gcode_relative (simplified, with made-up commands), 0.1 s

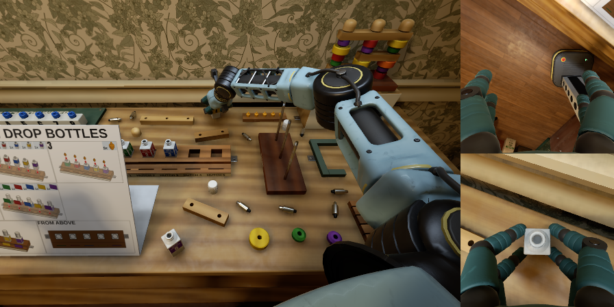R 729 -330 49, 64 -8 -77, -13 -99 0, 27, tips 19 -21 130, 19 22 131, -19 21 131, -19 -22 131. L 329 403 241, 0 0 -100, 0 -100 0, 112, tips 19 66 131, 19 -66 131, -19 -66 131, -19 66 131. Base. Head -30 48. Camera 122 -39 517, 58 -34 -74, -51 -86 0

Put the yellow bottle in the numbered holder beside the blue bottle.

T1 G91 G1 X-8.8 Y8.5 Z14.7 A0.0 B0.0 C4.4 S11.8
T2 G91 G1 X0.3 Y0.0 Z-0.1
